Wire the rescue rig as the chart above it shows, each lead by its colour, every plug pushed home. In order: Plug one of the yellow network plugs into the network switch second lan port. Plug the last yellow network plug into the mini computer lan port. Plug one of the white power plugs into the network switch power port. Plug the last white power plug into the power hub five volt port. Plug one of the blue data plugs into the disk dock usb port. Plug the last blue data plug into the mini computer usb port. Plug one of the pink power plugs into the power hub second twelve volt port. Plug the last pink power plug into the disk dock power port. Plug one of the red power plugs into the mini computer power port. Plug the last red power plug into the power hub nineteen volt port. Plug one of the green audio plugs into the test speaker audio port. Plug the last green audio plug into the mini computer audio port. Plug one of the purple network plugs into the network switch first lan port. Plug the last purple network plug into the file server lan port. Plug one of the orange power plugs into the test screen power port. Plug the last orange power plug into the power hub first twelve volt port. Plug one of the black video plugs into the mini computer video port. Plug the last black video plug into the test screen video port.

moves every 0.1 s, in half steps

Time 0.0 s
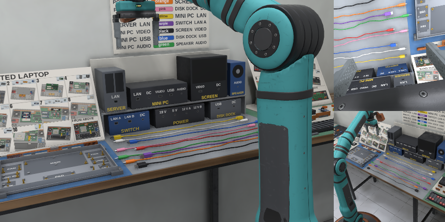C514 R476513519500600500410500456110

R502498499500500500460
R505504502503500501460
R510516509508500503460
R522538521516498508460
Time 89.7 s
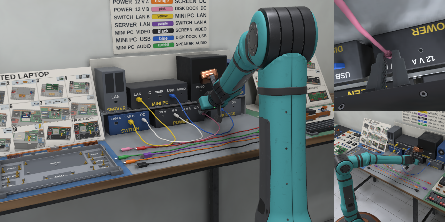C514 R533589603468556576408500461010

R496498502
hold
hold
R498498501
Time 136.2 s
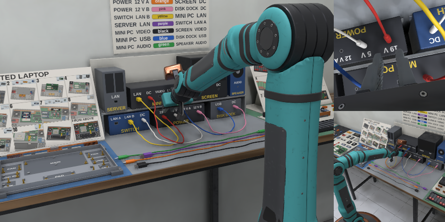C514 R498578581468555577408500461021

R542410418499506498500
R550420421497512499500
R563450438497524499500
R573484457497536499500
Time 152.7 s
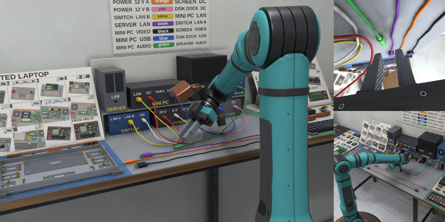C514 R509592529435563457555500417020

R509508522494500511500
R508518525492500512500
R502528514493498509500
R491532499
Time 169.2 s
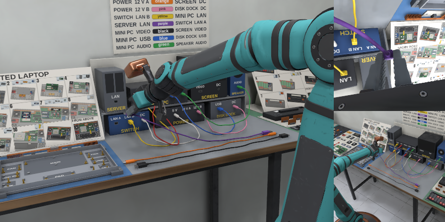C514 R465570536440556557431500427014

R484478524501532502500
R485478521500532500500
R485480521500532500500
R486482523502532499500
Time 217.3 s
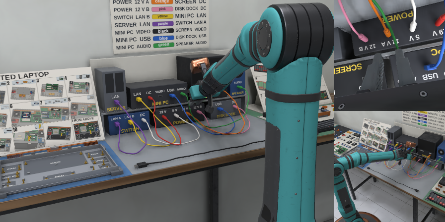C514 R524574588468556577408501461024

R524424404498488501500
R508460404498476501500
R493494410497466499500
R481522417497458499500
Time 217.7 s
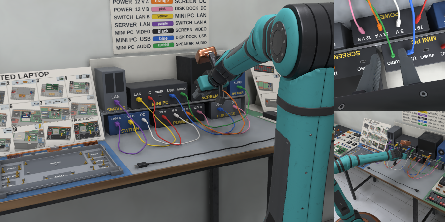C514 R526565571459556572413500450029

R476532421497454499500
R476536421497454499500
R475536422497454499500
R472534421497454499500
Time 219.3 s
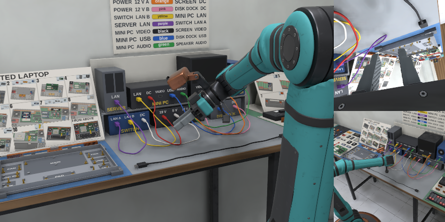C514 R502579515422562496506501400029

R452506420499454498500
R448518426499458498500
R445530434499464498500
R453536452499474498500
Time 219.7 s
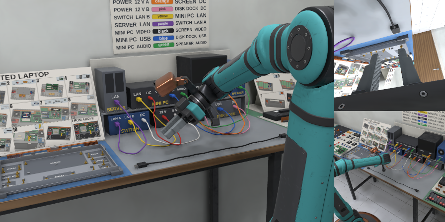C514 R493582502426563476531501405029

R465532471
R479520487498494501500
hold
hold
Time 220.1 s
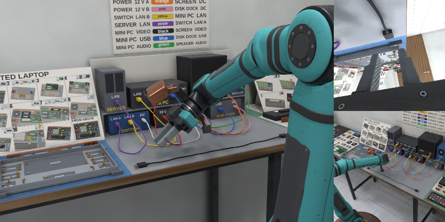C514 R488586498428563471538500407029

hold
R491500495
R481504490
R465516484
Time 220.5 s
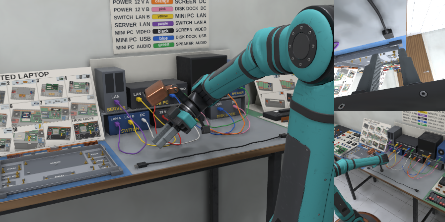C514 R486587497428563471538500407029

R457526479
R460530482
R472524485
R486514493
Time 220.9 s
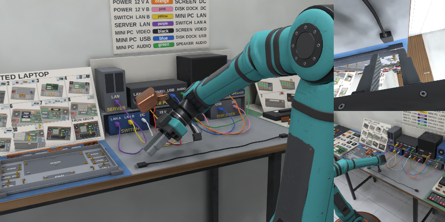C514 R480592494428563471538500407029

hold
hold
hold
R499504498500498504500
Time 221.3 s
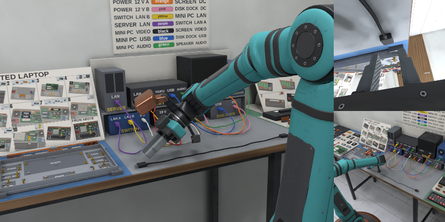C514 R479592494428563471538500407029

R499512498497498508500
R495522498495496513500
R492528497495496513500
R491530493497496510500
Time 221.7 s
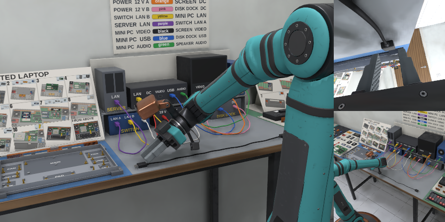C514 R478597494425557467540500408029

R491526493
R493516494
hold
hold
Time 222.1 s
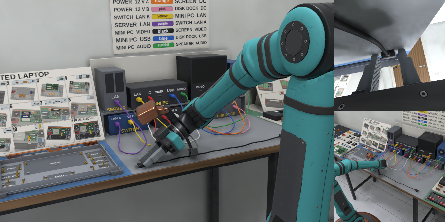C514 R477600493424556467540500409029

R502498499500500500471
hold
hold
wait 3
R501484497500502500500
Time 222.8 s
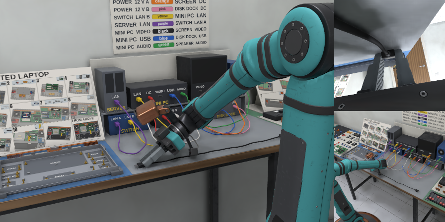C514 R477600493424556467540500409019

R500466500500506500500
R504438509500516500500
R507420523500526500500
R515424542501536502500
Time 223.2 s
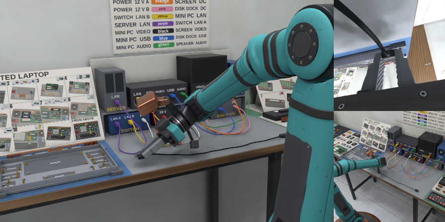C514 R477591495422556473533500406019

R520440559501542502500
R522458571501544502500
R523464577500546500500
R525468576502546499500
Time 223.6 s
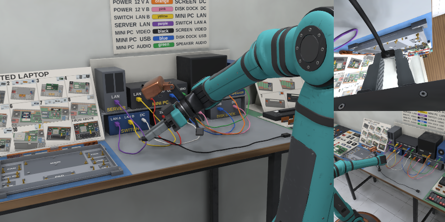C514 R481582507417556493507499400019

R525468576502546499500
R525466576502546499500
R525466578502546499500
R525468578502546499500
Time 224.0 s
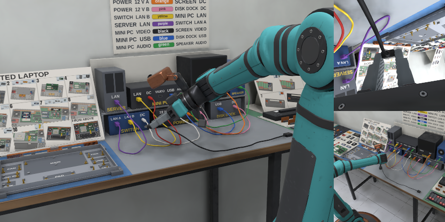C514 R485576521419556517480499402019

R525470578503546501500
R525470578503546501500
R525470578502546499500
R527472577502546499500
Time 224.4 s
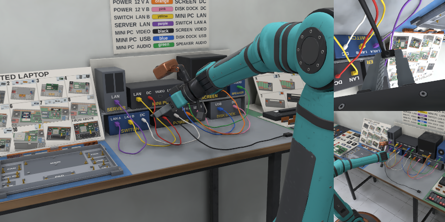C514 R489571535426556539453500411019

R525474578502548499500
R525474578502548499500
R525474578502546499500
R527474577502546499500
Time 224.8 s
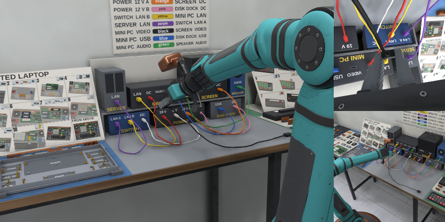C514 R493567549441556558430500428019

R528474579502546499500
R525476583500546500500
R520480587502544499500
R507492592502536499500
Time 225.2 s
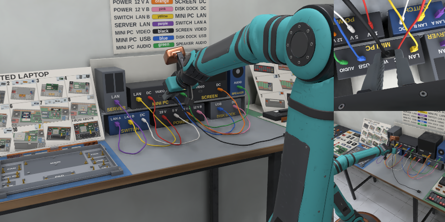C514 R498563564459556572413500450019

R493504594502526499500
R480514588
R476520579
R479520560502502499500
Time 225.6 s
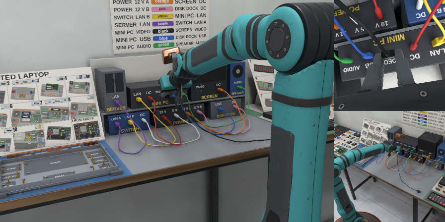C514 R495565580467556576408500460019

R483514544
R489506522
R495500509
hold
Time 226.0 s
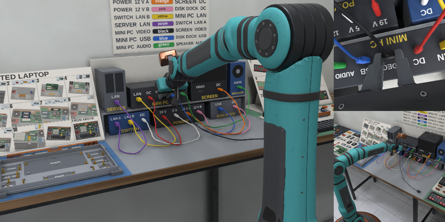C514 R493567586468556577408501461019

hold
R501498497
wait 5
R500496500
R500496504
R497498510
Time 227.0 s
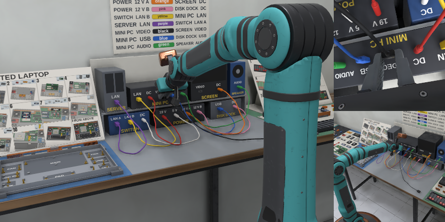C514 R493567586468556577408501461019

R495498513
R495498513
R495496513501500502500
R493498516
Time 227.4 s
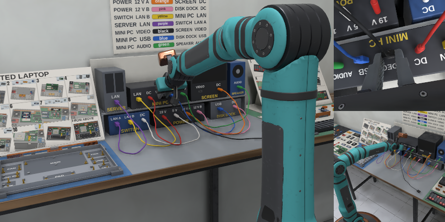C514 R492567588468556576408501461019

R492498518505500502500
R492498516
hold
hold
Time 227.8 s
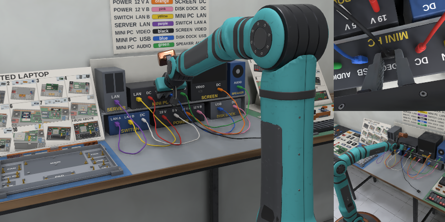C514 R491567590468556577408501461019

hold
R496496510
R495496513505500502500
hold
R494496511505500502500
R497498503503500501500
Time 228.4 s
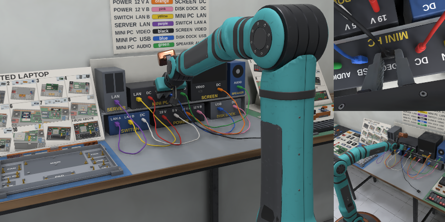C514 R491567590468556577408500461019

R500498496
R502498495500500500500
hold
hold
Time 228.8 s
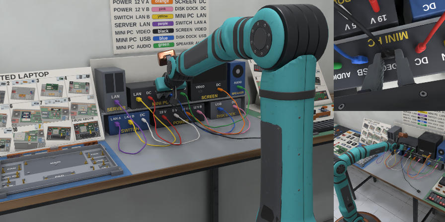C514 R491567590468556577408500461019

hold
R502498495500500500510
R502498495500500500509
hold
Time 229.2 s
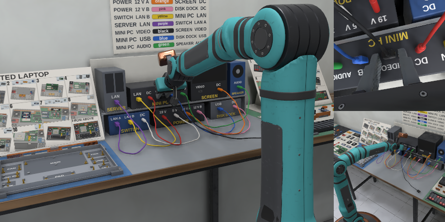C514 R492567589468555577408500461028

hold
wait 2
R505488487
R512478471
R527462444500502500500
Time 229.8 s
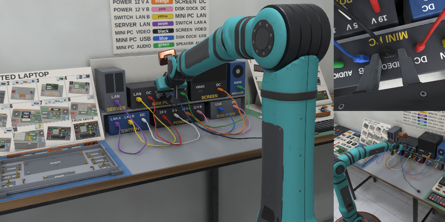C514 R492566588468556577408500461028

R543454424500508500500
R565470422498522501500
R580492431498534501500
R588518445497542499500
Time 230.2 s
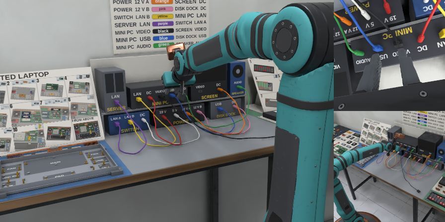C514 R503561575476556579404500471028

R589526453497546499500
R591528459497548499500
R591528459497548499500
R592528460497548499500
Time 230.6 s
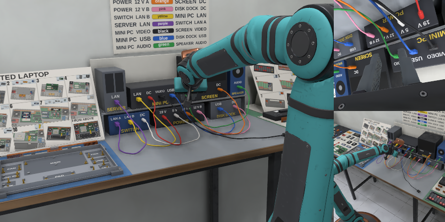C514 R519566567499557582400499499028

R592528460497548499500
R593528464497548499500
R597526467497548499500
R598524471497548499500
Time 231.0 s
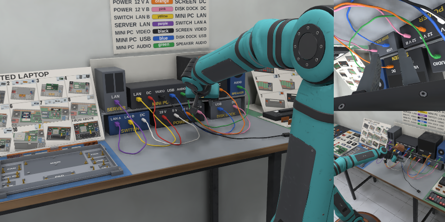C514 R535571561522558578404499527028

R602522474497550499500
R600520476497548499500
R601520478498548501500
R603520477496548502500
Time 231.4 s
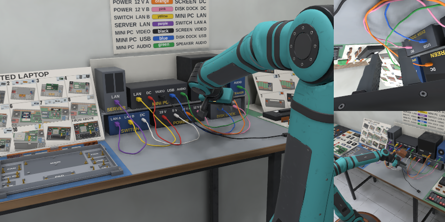C514 R553575557543559568416500554028

R603520477496548502500
R603520477496548502500
R603520477498548501500
R600520476498548501500
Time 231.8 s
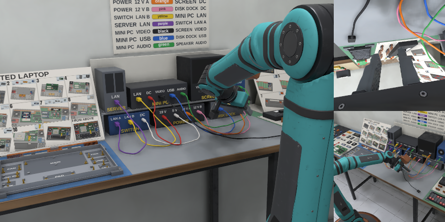C514 R571579554560561552435499576028

R600520476498550501500
R600522476498550501500
R602524480496548502500
R601534487498542501500
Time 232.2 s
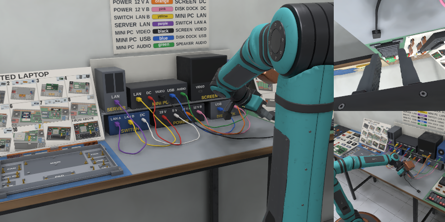C514 R589583550571562532460499591028

R596546498498534501500
R575548504498522501500
R551538507
R526522505499504498500
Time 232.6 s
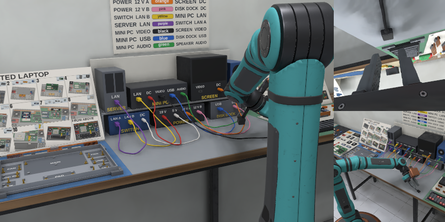C514 R603591551575563520474500597028

hold
hold
hold
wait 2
R497496499
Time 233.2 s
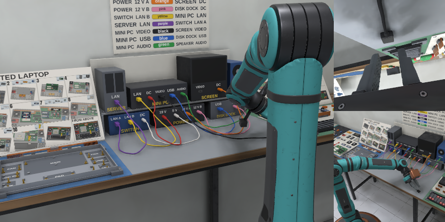C514 R605592551576562519475500597028

hold
hold
hold
R499504498501502497500
R500512500503504492500
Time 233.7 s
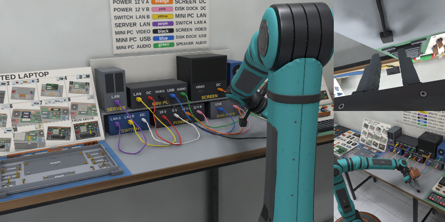C514 R604592551576562519475500597028

R501522502504506488500
R503528503503508486500
R507530501
R509528501
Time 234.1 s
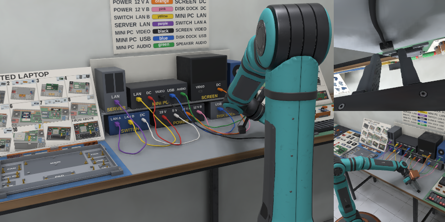C514 R605597552581556517479500598028

R507518497
hold
hold
R499496498502500499472
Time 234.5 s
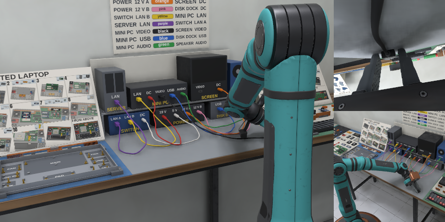C514 R606600552581556517479500598028

hold
hold
hold
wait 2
R499484498499498498500
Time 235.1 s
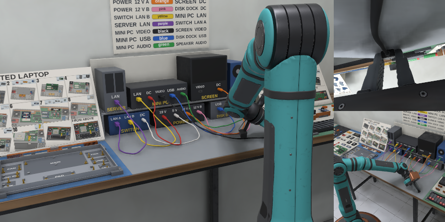C514 R606600552581556517479499598019

R498466501499492498500
R491438504500482500500
R481420508500472500500
R467422515500462500500
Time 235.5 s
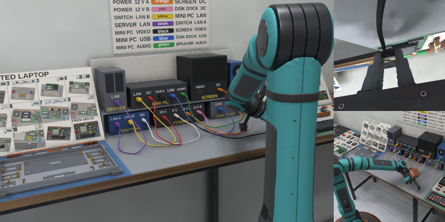C514 R605591553580555524471500596019

R456442524500458500500
R446460531500454500500
R442466532503454501500
R442468532503454501500
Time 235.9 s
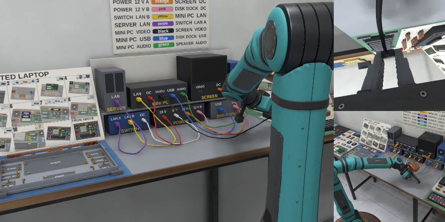C514 R596582558571555544446501584019

R442468532503454501500
R442470532500454500500
R440470533500454500500
R440470533501454502500
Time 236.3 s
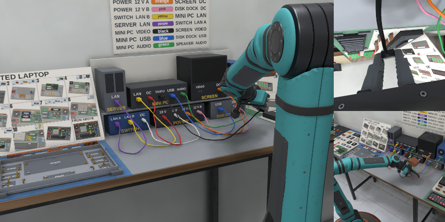C514 R585577564556555562425501566019

R440472533501452502500
R442472532501452502500
R442472532502454499500
R439472531503454501500
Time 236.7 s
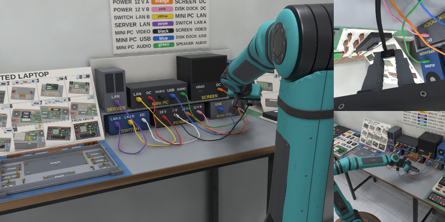C514 R575573570536556575410501543019

R439474531501454502500
R441476530501454502500
R444476532500456500500
R447478530500458500500
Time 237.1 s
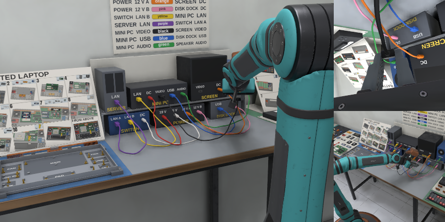C514 R564569576514556582401501516019

R449480527501460502500
R449480527501460502500
R447478528501460502500
R443478530500458500500
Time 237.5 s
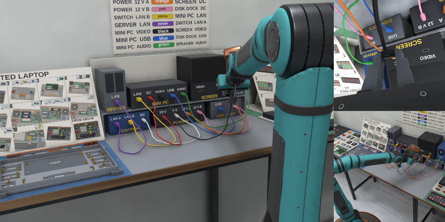C514 R555565581493556583400501492019

R441476535503456501500
R438482543503458501500
R440492559501464502500
R443506571500474500500
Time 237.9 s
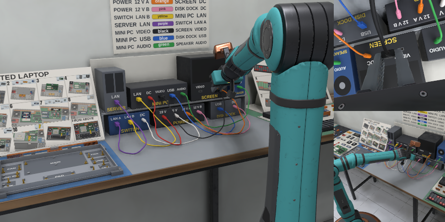C514 R544562588473556579405501468019

R453516575500484500500
R461520570
R472516554
R481512538
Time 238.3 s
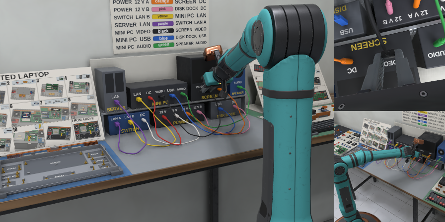C514 R537566601468556576408500461019

R490504519
hold
hold
hold
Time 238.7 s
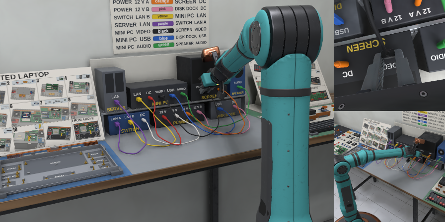C514 R535567604468556577408500461019

hold
R498498501
R498498505
R496498510
R495498513
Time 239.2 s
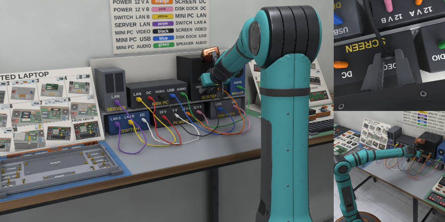C514 R535567606468556577408500461019

R493498514
R493498514
R491496515503500501500
R492498518
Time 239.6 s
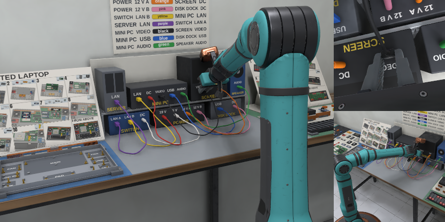C514 R534567607468556576408500461019

R492498516505500502500
hold
hold
hold
